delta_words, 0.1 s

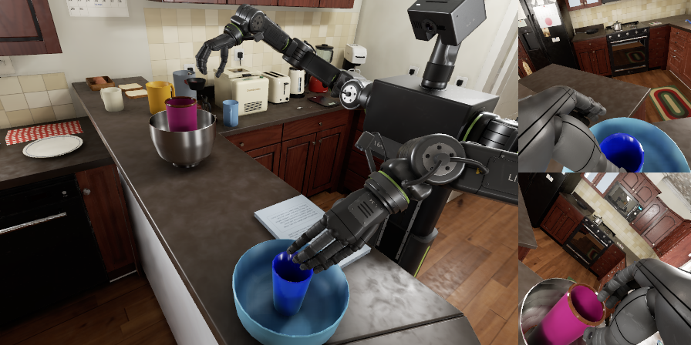R -133 204 903, -22 96 -18, -79 -29 -55, 32, tips 13 17 104, 17 61 105, 3 61 105, -10 62 102, -23 64 92. L 97 322 341, -44 85 29, 63 6 77, 79, tips 13 6 105, 18 -85 106, 3 -86 106, -11 -86 102, -24 -85 87. Camera 1609, 3 52 85, 100 -5 0

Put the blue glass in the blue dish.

R right 1 up 1t501500500i500500500m501500500r500500500l500500500 L right 32 up 26 away 5 tipaway 0 open 1t500501500i500500500m500500500r500500500l500499500
